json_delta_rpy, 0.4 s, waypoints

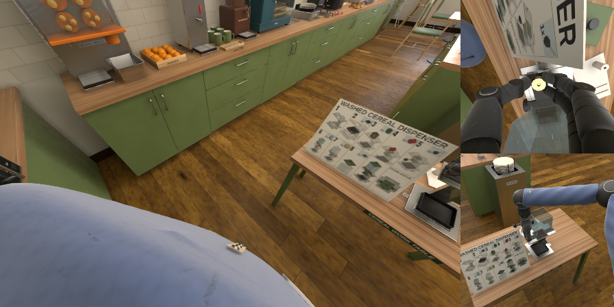R 829 -432 210, -3 -6 -100, 88 -48 1, 20, tips 0 -23 176, 15 17 177, -15 22 179. Base. Camera 118 39 685, 50 37 -78, 59 -81 -1

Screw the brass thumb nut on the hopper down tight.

{"arm": {"position": {"x": -1.6, "y": -1.8, "z": 0.0}, "rotation": {"roll": 0.0, "pitch": 0.1, "yaw": -0.2}, "grip": 0.21, "thumb": {"thumb_x": 0.0, "thumb_y": -4.2, "thumb_z": 0.0}, "index": {"index_x": 0.0, "index_y": 11.2, "index_z": 0.3}, "middle": {"middle_x": 0.0, "middle_y": 3.7, "middle_z": -1.0}}, "base": {"forward": -0.3, "left": 0.3, "turn_left": 0.0}}
